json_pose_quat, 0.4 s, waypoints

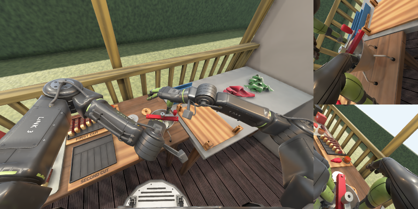R 459 -18 182, 23 37 -90, 45 78 44, 96, tips 14 -12 123, 21 104 125, 4 107 125, -13 107 122, -27 103 103. L 338 -3 93, 13 20 -97, -91 40 -4, 96, tips 15 12 123, 20 -105 124, 4 -106 125, -13 -106 121, -28 -104 102. Base. Camera 103 -3 558, 69 -1 -72, -2 -100 0
{"right": {"position": [0.459, -0.018, 0.182], "rotation": [0.062, 0.254, 0.941, 0.214], "gripper": 0.096, "thumb": [0.014, -0.012, 0.123], "index": [0.021, 0.104, 0.125], "middle": [0.004, 0.107, 0.125], "ring": [-0.013, 0.107, 0.122], "little": [-0.027, 0.103, 0.103]}, "left": {"position": [0.338, -0.003, 0.093], "rotation": [0.109, -0.544, 0.830, 0.049], "gripper": 0.096, "thumb": [0.015, 0.012, 0.123], "index": [0.020, -0.105, 0.124], "middle": [0.004, -0.106, 0.125], "ring": [-0.013, -0.106, 0.121], "little": [-0.028, -0.104, 0.102]}, "base": [0.000, 0.000, 0.000]}

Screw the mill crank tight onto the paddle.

{"right": {"position": [0.435, -0.023, 0.195], "rotation": [0.061, 0.254, 0.941, 0.213], "thumb": [0.015, -0.012, 0.123], "index": [0.021, 0.106, 0.124], "middle": [0.004, 0.106, 0.125], "little": [-0.028, 0.104, 0.102]}, "left": {"position": [0.338, -0.002, 0.093], "rotation": [0.109, -0.544, 0.831, 0.049], "index": [0.022, -0.106, 0.124], "little": [-0.028, -0.104, 0.103]}}
